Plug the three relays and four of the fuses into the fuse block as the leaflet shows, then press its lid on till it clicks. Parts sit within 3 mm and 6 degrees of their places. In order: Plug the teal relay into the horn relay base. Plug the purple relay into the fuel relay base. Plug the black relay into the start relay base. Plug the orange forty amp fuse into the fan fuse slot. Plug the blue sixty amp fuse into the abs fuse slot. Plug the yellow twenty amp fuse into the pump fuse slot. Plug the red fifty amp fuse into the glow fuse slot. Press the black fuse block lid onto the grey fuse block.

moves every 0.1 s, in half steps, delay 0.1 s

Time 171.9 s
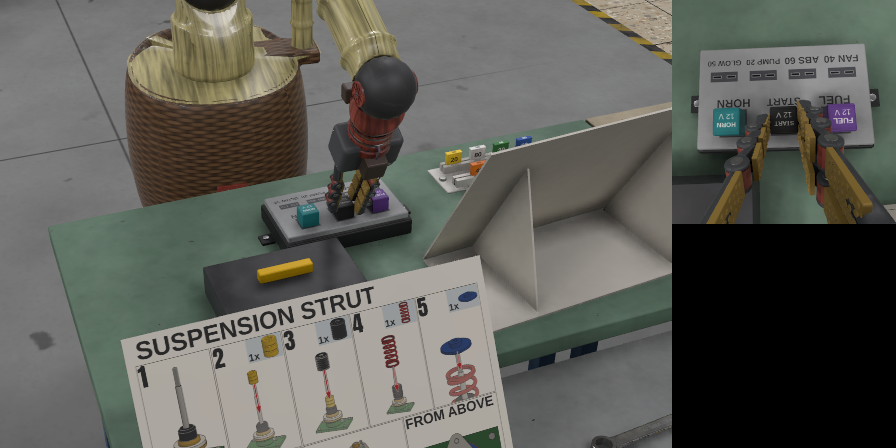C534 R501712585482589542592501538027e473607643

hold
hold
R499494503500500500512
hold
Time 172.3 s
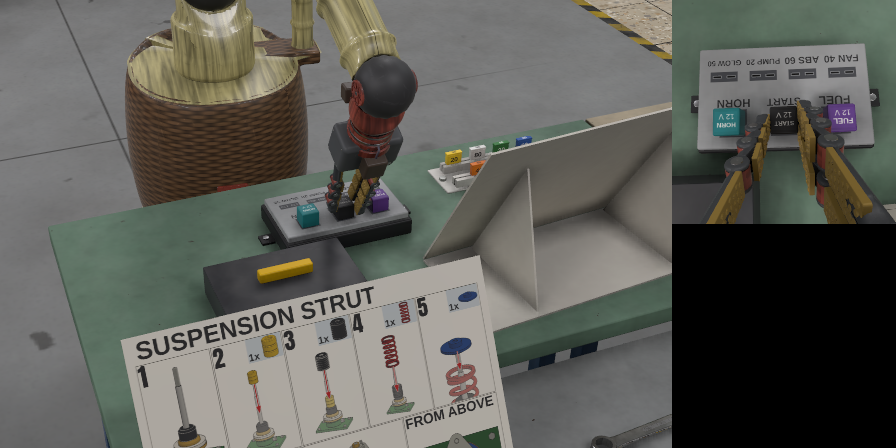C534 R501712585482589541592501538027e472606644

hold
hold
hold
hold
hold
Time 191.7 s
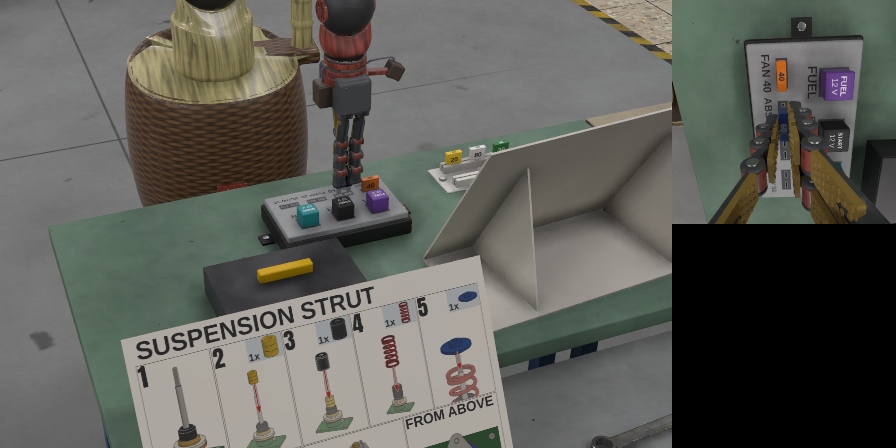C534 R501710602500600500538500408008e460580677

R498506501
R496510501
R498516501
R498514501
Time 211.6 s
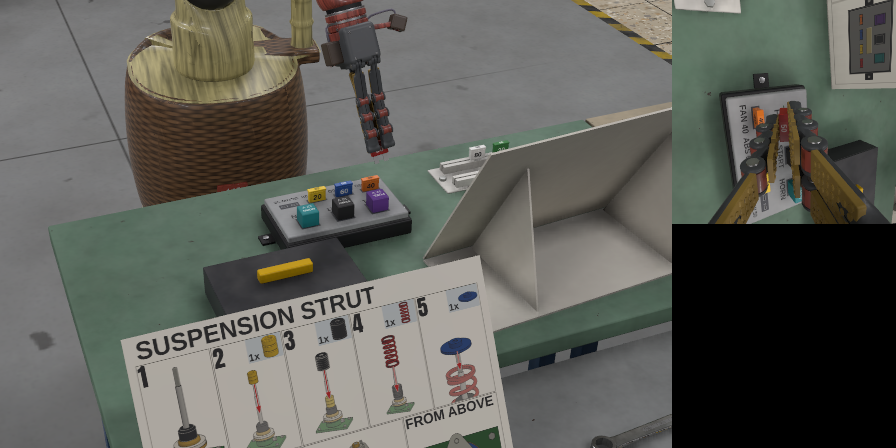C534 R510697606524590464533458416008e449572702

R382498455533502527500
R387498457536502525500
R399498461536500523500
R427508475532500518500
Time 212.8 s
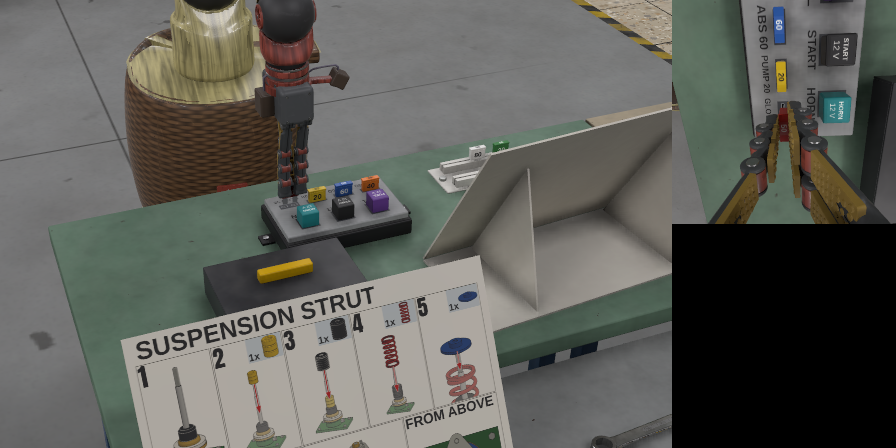C534 R479709593500600499538499408008e451580675

hold
R497498503
R497502503
R494506502
R496508501
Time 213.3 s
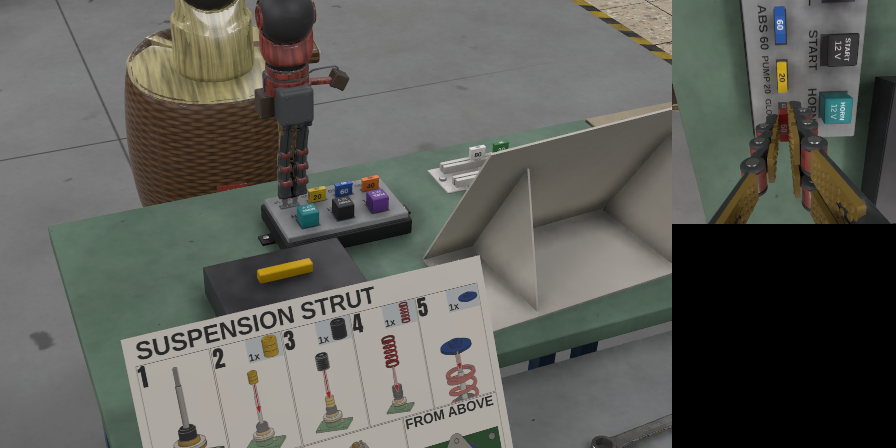C534 R479710593500600499538499408008e451580675

R496508501
R499508503
R499510503
R499512503
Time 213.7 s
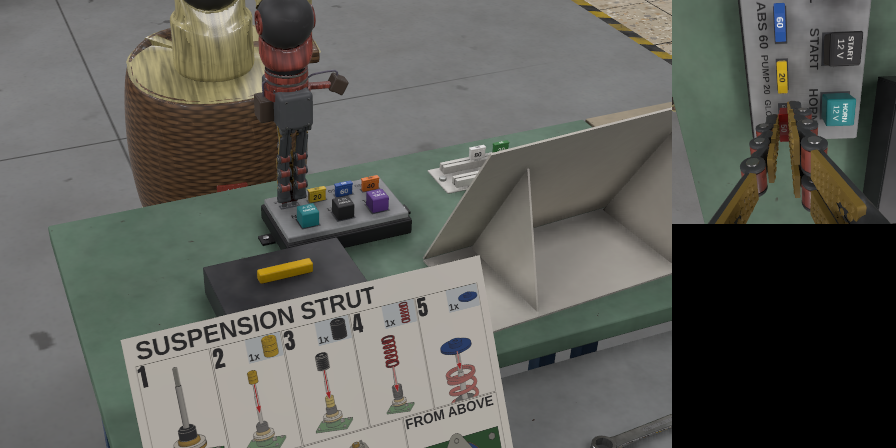C534 R479712593500600499538499408008e452580674

R498514501
R496514501
R496518501
R498522501
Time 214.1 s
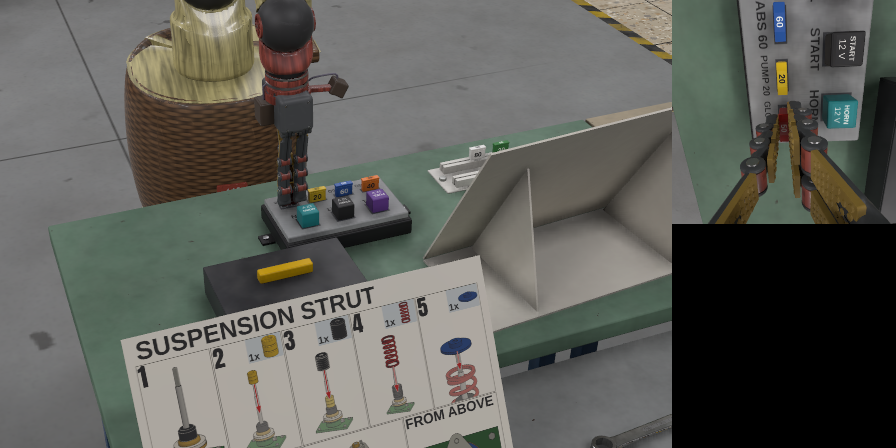C534 R479713593500600499538499408008e452581673

R499522503
R498498501
hold
hold
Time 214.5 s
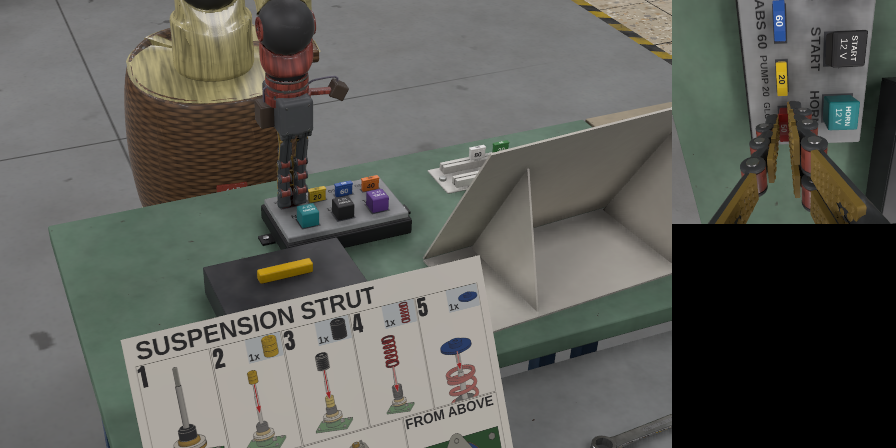C534 R479714593500600500538500408008e452582673

hold
hold
hold
R497496503500500500500
R497494503
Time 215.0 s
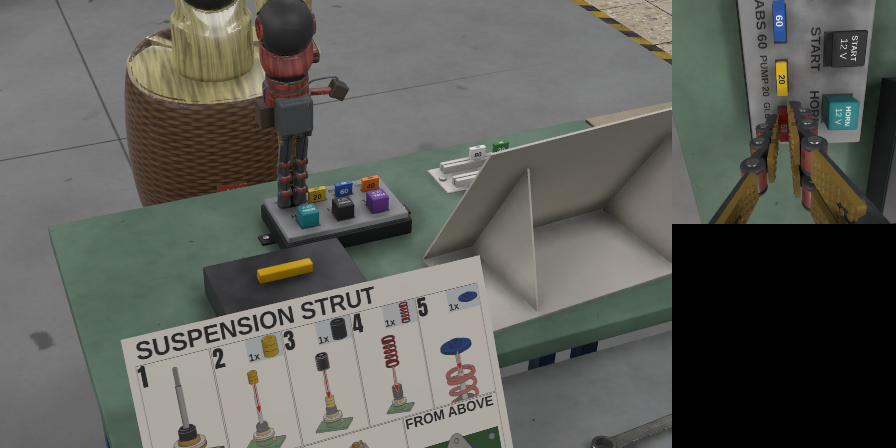C534 R479714593500600500538500408008e452581673

hold
hold
R498494501500500500523
hold
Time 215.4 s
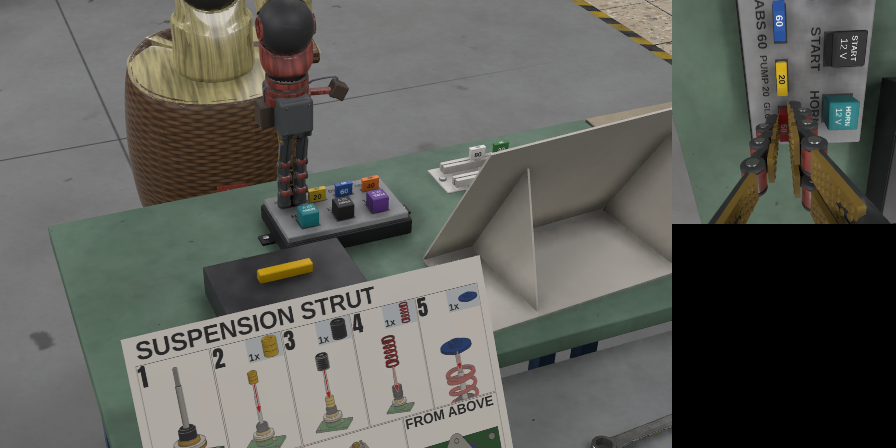C534 R479714593500600499538500407008e452581673

hold
hold
hold
hold
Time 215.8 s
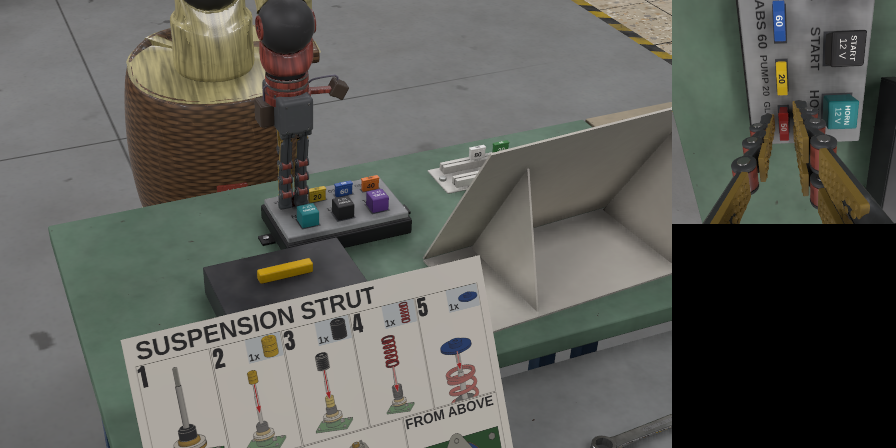C534 R479713593499600499538500407023e452581673

hold
hold
R497490503
R497480503
R498462501497500499500
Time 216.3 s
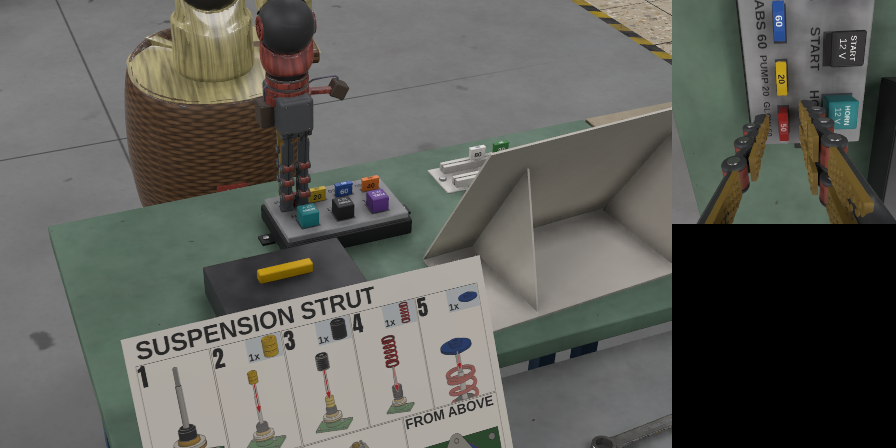C534 R479713593499600500538500407031e452581673

R499442496492500496500
R498442477481500494500
R497460450466500489500
R499484420457498487500
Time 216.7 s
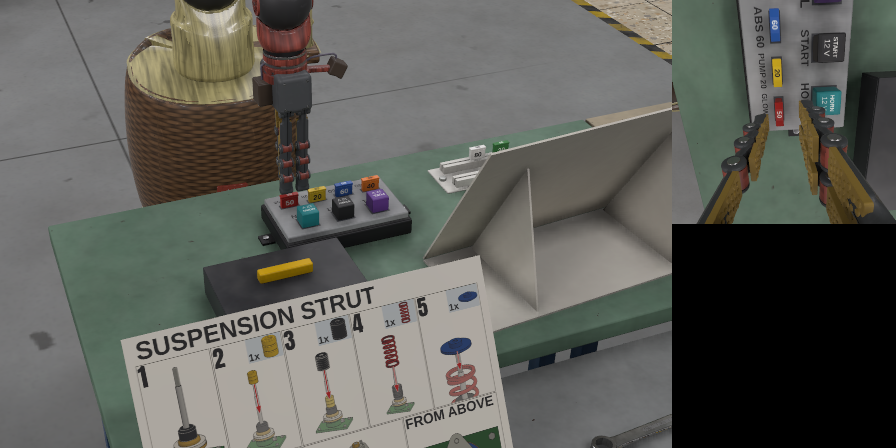C534 R479704591502600493538493408031e450577680

R498494392456498488500
R499496377468498494500
R498498374489500500500
R498498380512500504500
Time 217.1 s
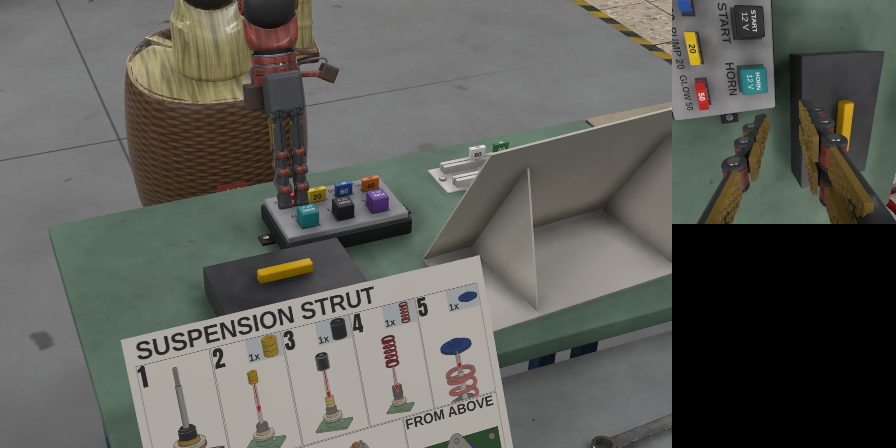C534 R480702572509594467538466414031e448579678

R498500392529498509500
R499498411537498510500
R498498439537498510500
R496500465532500508500
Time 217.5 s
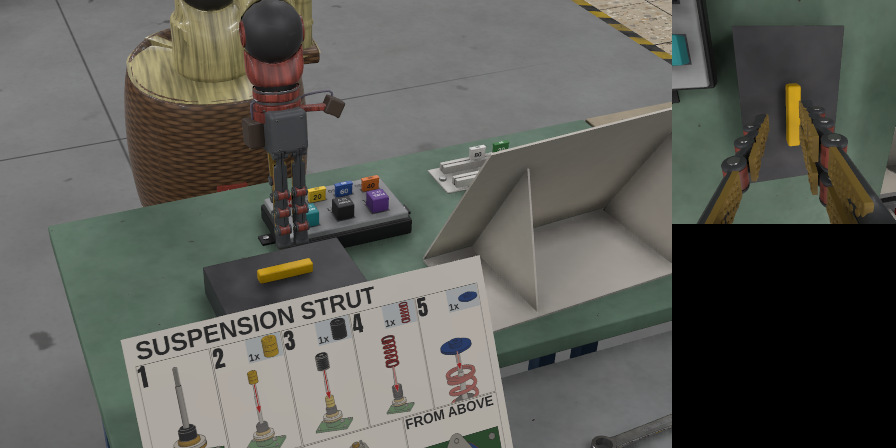C534 R480702549504599484540484410031e453591654

R496506489519500506500
R496510499507500502500
R498506505
hold
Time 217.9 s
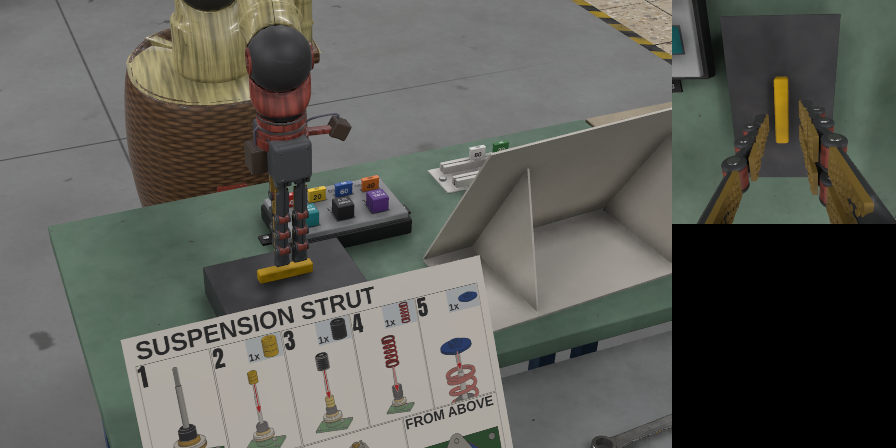C534 R480704544500600500540500409031e456602642

hold
hold
hold
R499504503500502500500
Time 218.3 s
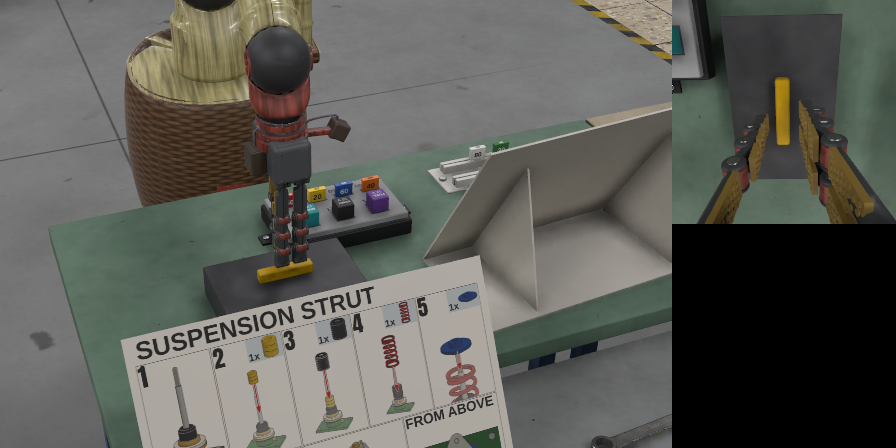C534 R480704544500600500540500409031e455602642

R497512503
R497528503500502500500
R496536501500502500500
R497534503
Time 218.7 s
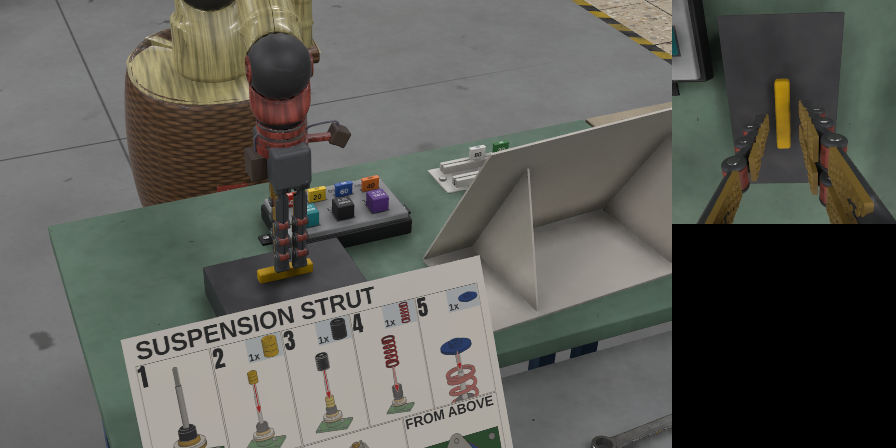C534 R480707544500600500539500408031e456603641

R499520503
R499506503
hold
hold
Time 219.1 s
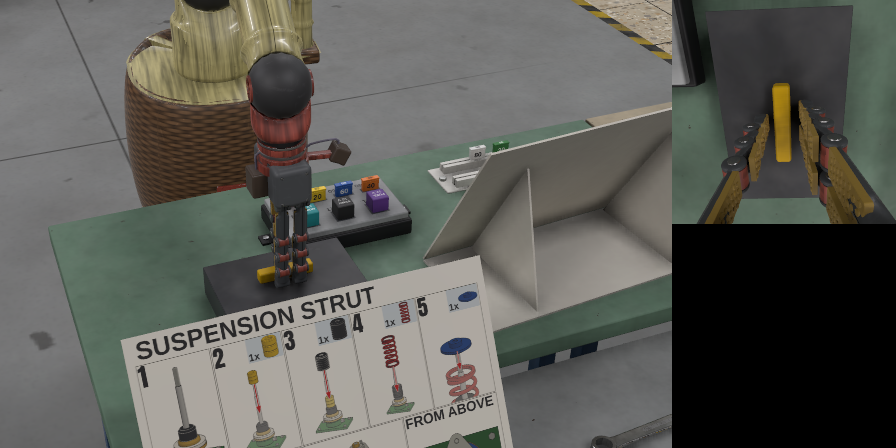C534 R480713545500600500539500408031e456605640

hold
R496496501500500500469
hold
hold
hold
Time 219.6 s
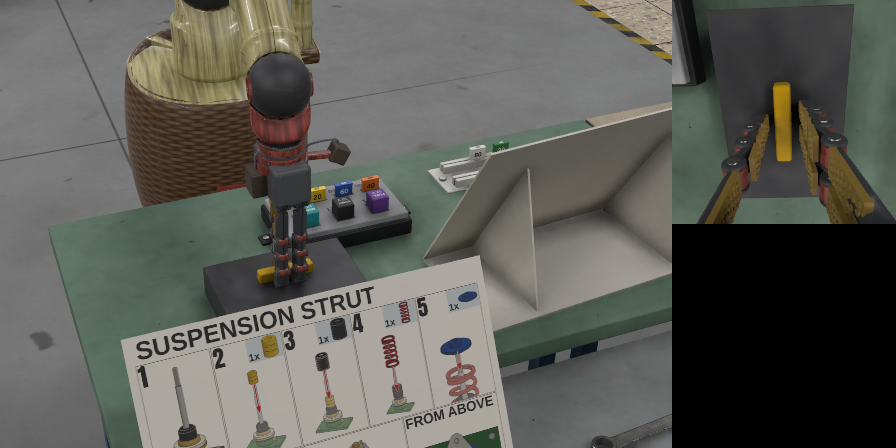C534 R480713545500600500539501408031e456605640

hold
hold
hold
hold
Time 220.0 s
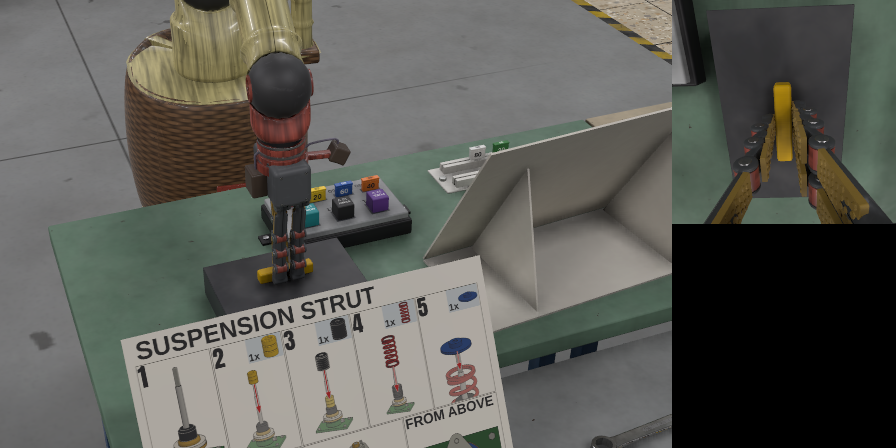C534 R480713545500600500539501408016e456605640

hold
hold
hold
R498488501
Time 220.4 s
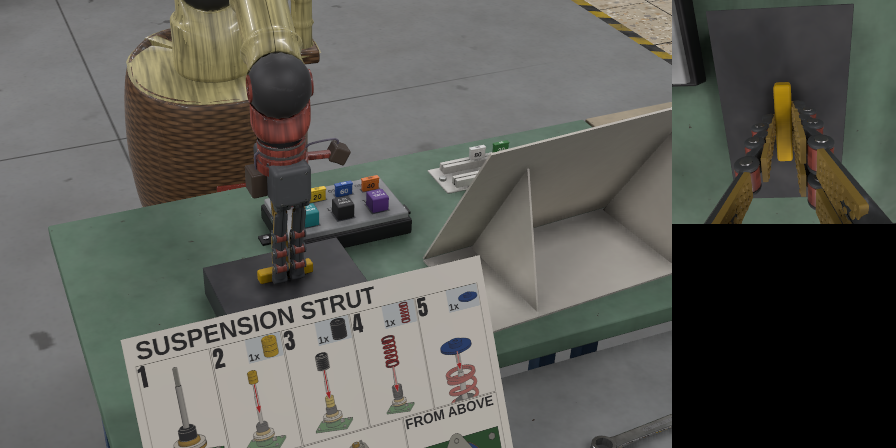C534 R480713545500600500539501408015e456605640

R498474501
R498444501
R499416504
R503398516
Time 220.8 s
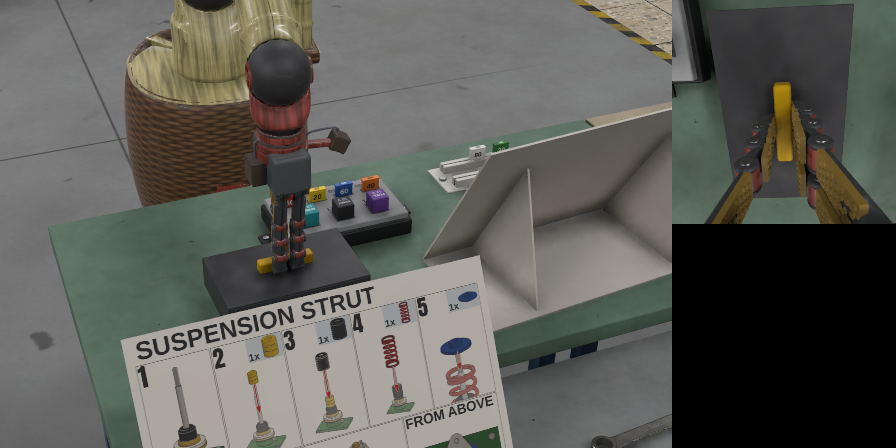C534 R480706544500600500539500408015e456603641

R509402533
R519428561
R531460587
R538484608500502500500
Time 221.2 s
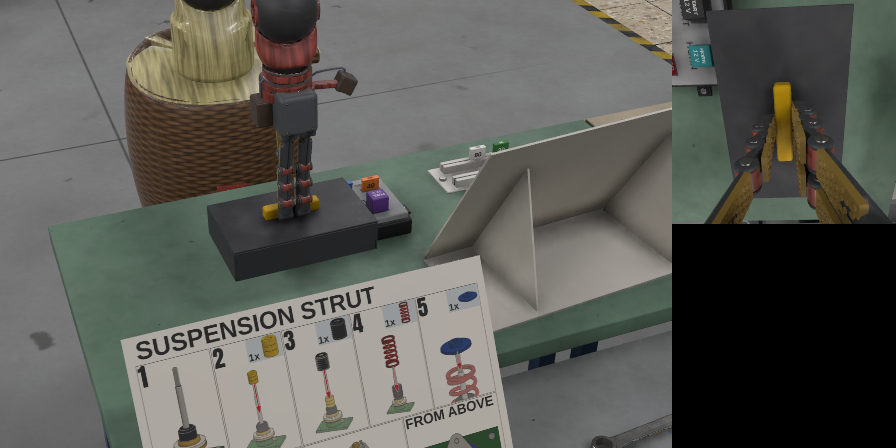C534 R483689553500600500539500408015e455593650

R541492615
R539494618
R539496616
R535496606
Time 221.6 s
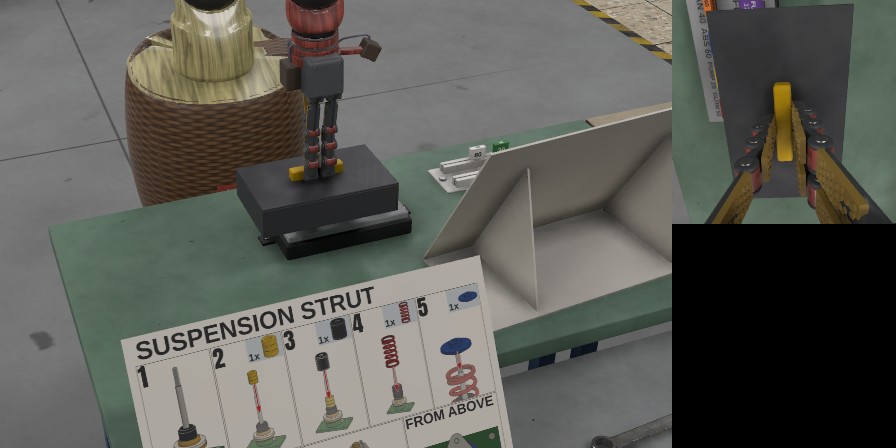C534 R491688576500600499538499408015e456582667

R531500595
R521508567
R511522538
R503542514
